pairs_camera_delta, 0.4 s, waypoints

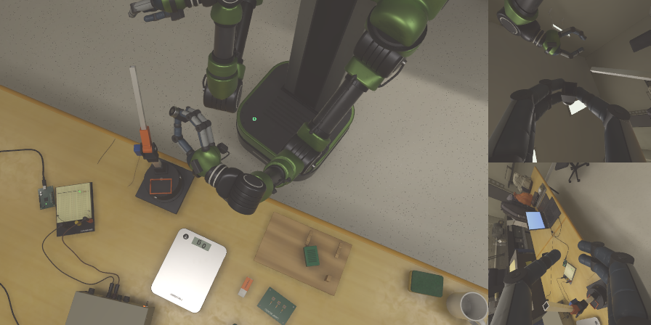R -251 -364 1028, -78 7 63, 59 -27 76, 26, tips 0 -22 145, 12 21 146, -12 21 146. L -143 -107 986, -43 -89 -16, -76 26 60, 12, tips 0 15 144, 12 -15 146, -12 -15 146. Base. Camera 2130, 0 -28 -96

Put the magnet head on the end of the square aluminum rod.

R: position x=+0 y=+0 z=+0 grip=-1 thumb thumb_x=+0 thumb_y=+1 thumb_z=+0 index index_x=+0 index_y=-1 index_z=+0 middle middle_x=+0 middle_y=+0 middle_z=+0 | L: position x=-59 y=-70 z=-19 rotation rx=-16.8 ry=-14.4 rz=+14.9 grip=-12 thumb thumb_x=+0 thumb_y=-26 thumb_z=-13 index index_x=+0 index_y=+26 index_z=-13 middle middle_x=+0 middle_y=+26 middle_z=-13 | base forward=+0 left=+0 turn_left=+0.0
